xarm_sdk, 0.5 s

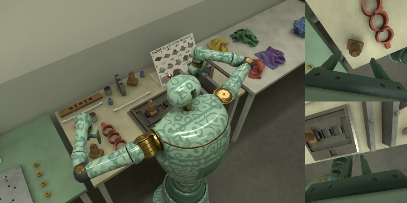R 350 -328 1109, 0 1 -100, 0 -100 -1, 24. L 407 420 984, 0 0 -100, -66 -75 0, 88. Base. Camera -459 514 2221, 56 -34 -76, -57 -82 -4
right.set_servo_cartesian([350.3, -327.6, 1108.7, -179.6, -0.1, 0.0])
right.set_gripper_position(189)
left.set_servo_cartesian([406.8, 420.3, 983.8, 179.9, 0.2, -41.0])
left.set_gripper_position(678)
base.move(0.0, 0.0, 0.0)

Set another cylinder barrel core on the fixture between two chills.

right.set_servo_cartesian([350.5, -327.8, 1108.6, -179.6, -0.1, 0.1])
left.set_servo_cartesian([406.1, 426.6, 977.4, 179.9, 0.2, -41.5])
base.move(-0.1, 0.1, 0.0)
